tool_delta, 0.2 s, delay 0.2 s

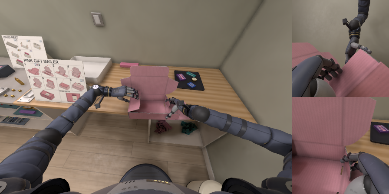R 138 522 359, -58 81 12, 16 -3 99, 96, tips 15 -15 121, 25 109 122, 2 118 120, -12 106 121, -28 104 102. L -85 486 408, 69 72 10, -72 67 15, 68, tips 15 -5 124, 21 -89 126, 4 -87 125, -13 -87 122, -27 -89 109. Base. Head 0 49. Camera 1374, 0 75 66, 100 0 0

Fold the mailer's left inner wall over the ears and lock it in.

R496501504502500501500t500501500i496501500m502494502r500500500l500500500 L503508514479501500495t501496500i501502499m500500500r500500500l500500500 B500500500
